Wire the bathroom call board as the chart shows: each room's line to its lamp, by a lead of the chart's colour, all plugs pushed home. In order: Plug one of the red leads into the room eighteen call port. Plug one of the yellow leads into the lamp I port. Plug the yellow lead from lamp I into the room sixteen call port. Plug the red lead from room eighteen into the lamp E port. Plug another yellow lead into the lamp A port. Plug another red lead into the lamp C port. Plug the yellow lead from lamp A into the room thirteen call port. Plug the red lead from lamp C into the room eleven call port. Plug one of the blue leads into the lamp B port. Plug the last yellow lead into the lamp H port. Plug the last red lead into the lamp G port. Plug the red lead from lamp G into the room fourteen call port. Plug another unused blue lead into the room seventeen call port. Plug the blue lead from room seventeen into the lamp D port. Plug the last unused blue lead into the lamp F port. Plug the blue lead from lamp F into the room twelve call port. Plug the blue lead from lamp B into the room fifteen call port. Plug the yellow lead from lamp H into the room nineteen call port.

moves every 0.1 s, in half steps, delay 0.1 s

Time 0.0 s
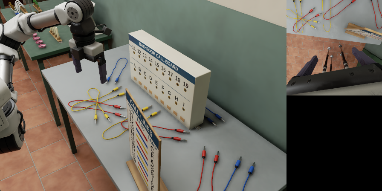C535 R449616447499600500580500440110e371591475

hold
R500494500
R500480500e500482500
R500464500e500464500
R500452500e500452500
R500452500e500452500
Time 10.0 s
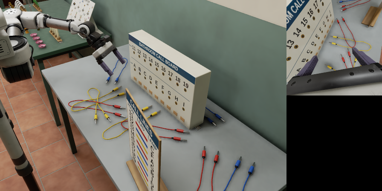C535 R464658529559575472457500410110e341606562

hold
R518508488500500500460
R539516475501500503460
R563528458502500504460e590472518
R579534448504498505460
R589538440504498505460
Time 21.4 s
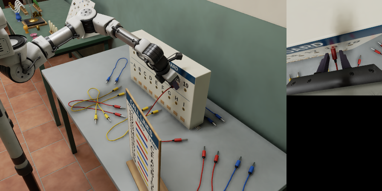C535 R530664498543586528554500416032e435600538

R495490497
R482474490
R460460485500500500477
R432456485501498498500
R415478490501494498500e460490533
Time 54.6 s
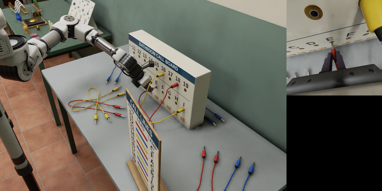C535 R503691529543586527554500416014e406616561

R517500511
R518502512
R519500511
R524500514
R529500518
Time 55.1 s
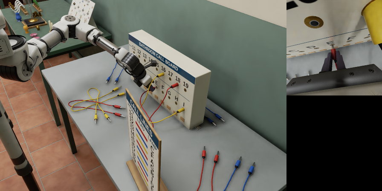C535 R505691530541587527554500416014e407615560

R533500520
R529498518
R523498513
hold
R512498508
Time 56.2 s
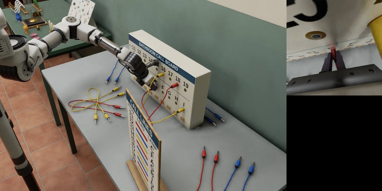C535 R508691532543587526554499416014e408617561

hold
R500500500502500501518
hold
hold
hold
hold
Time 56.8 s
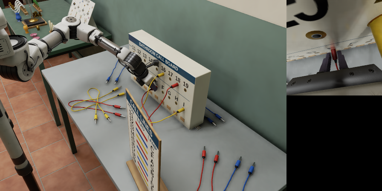C535 R508691532543587526553499415029e408617560

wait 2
R492486494502498501500
R479466488
R466436486e478454504
R458412491501498498500
R454396507501496498500
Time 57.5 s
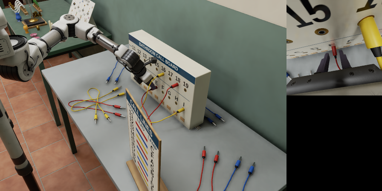C535 R503683530542586527554500416032e403609561

R450398527501494498500e438442509
R438418548501492498500e420446511
R421446560504490498500e403464514
R411492563503490499500e397490517
R411534560501492498500e401512514
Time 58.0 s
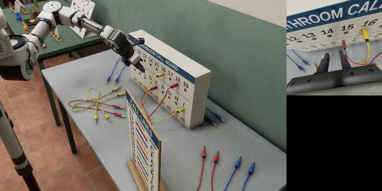C535 R487663539543585532559500420032e382599565

R416568556500492500500e412530512
R420582550501492498500e418540510
R422588546501492498500e423546506
R425588546500492500500e426546503
R428588545500492500500e428548499
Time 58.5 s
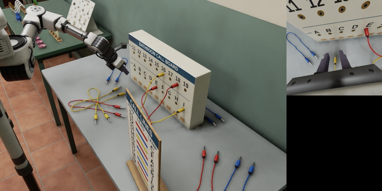C535 R467680552541584535565500424032e361609567

R431590540500492500500e437546496
R447588534
R466582528502496501500
R488568518
R498550511
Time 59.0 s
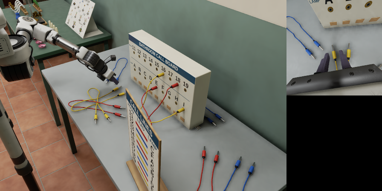C535 R454702561540584537568500427032e351621566

R501528506
hold
hold
R500500500
hold
R500504500
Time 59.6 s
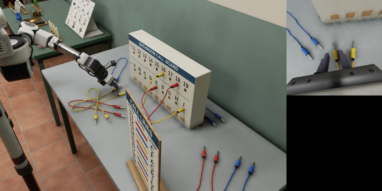C535 R454707562539584537568500427032e351624566

R499510497502498497500e503510499
R499518494503498495500
R501524496502498497500
R501522498
R500520500
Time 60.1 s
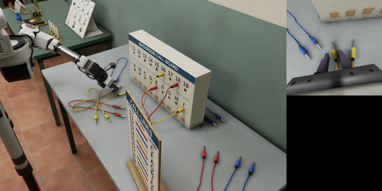C535 R454711561541583539569500428032e351629566

R499514502
R500508500
R500506500
hold
hold
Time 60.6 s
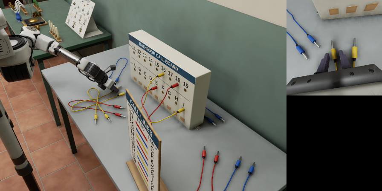C535 R454713561541582539569500428032e351630566

R500506500499500502468
hold
hold
hold
hold
hold
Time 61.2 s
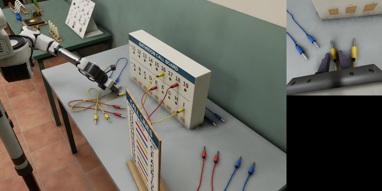C535 R454713561541583539569499428021e351630566

hold
R497506505502500501500
hold
hold
R497484505
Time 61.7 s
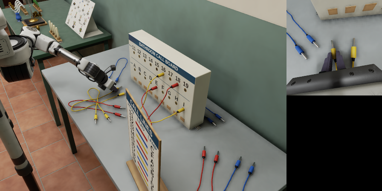C535 R454713561541582539569499428014e351630566

R499458504e503462502
R508424506502504501500e501432503
R517406511502510501500
R532404524500518500500
R551416535498526499500
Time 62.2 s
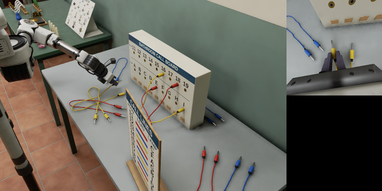C535 R456698563542582538566501425014e351615566

R561452542500524500500e529452500
R559486541500516500500e543480505
R548512533500508500500e539504507
R533518523
R517512511
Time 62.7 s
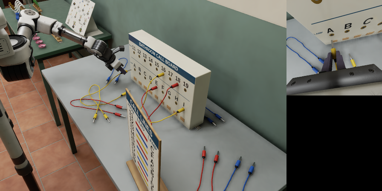C535 R469691572547583531554501416014e359610567

hold
hold
hold
R502500497496502502500
R503496495494502505500
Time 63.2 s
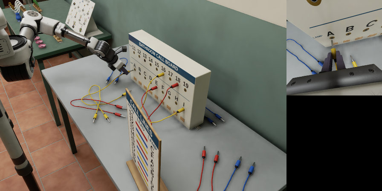C535 R470692573547583530554500416014e360611567

R507494497495502507500
R506496502
R511500505
R515500510
R519500511
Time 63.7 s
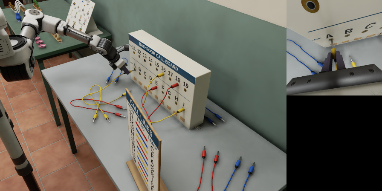C535 R472691573545585528553500415014e362609567

R521498515
R521504512498500499500e516500501
R518502510
R518502510
R518502510
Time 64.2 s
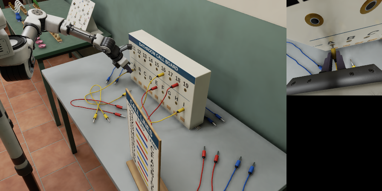C535 R476691576544585528554500416014e366609567

R521502512
R523502513
R524500514
R521500512
R516500508
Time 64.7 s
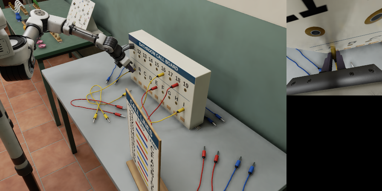C535 R478691577544586528554500416014e369610568

R518500510
R513500506
R508500503
R506500502
R506500502
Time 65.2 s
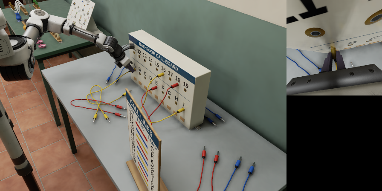C535 R478691577544585528554500416014e368610568

hold
hold
R500500500500500500500
hold
hold
hold
R500500500500500500518
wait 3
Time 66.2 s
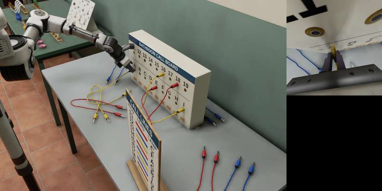C535 R478691577544585528554500416014e368610568

hold
hold
R495494497
R485478487500502500500
R472454474500504500477
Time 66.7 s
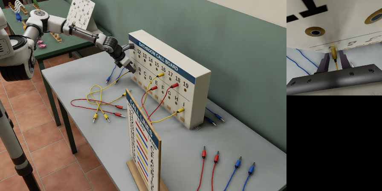C535 R478690577544585528554500416032e367609567

R460430456500512500500e451446486
R457426435500524500500e443438481
R463444409500540500500e448454481
R472474389500554500500e456478487
R476506379498560499500e466498494
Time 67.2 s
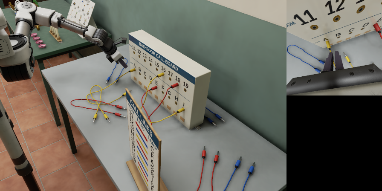C535 R469676561549585519535500407008e354598564

R476532379498562499500e478514500
R476554382498562499500e491528506
R478568390498562499500e506534509
R480582402498558499500
R485588419498552499500
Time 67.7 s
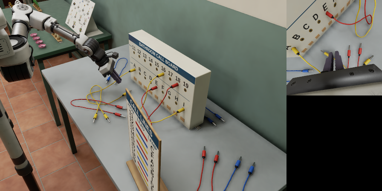C535 R464684535553584494488500401008e352603564

R492590444500538500500
R498580467500522500525
R502564482500510500500e524546507
R505542493500504500500
R504520498
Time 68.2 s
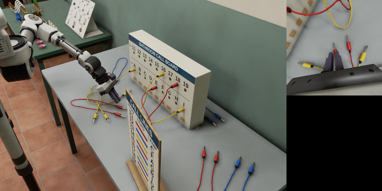C535 R462705521550584478460500408008e358617567

hold
hold
R500500500
hold
hold
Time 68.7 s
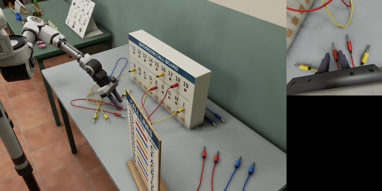C535 R462707521550584478460500408033e359618568

R499508497501496506500
R501518496503492509500
R503524495
R501524498502496504500
R500520500
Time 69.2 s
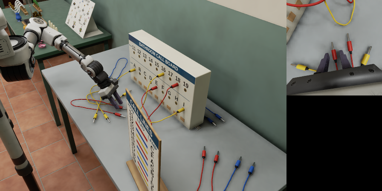C535 R463711520547586481463500407033e362622568

R500514500
R500510500
hold
R500508500
R500508500500500500468
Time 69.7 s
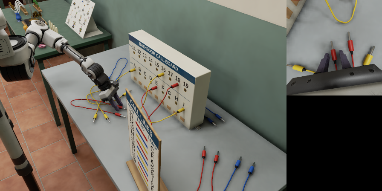C535 R463713520547587481464500407033e363623568

hold
hold
hold
hold
hold
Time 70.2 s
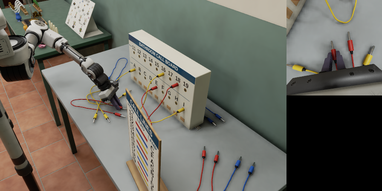C535 R462713520547586481464500407014e362623568

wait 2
R500488500
R500464500
R503436499e499444497
R501422498
R501420498
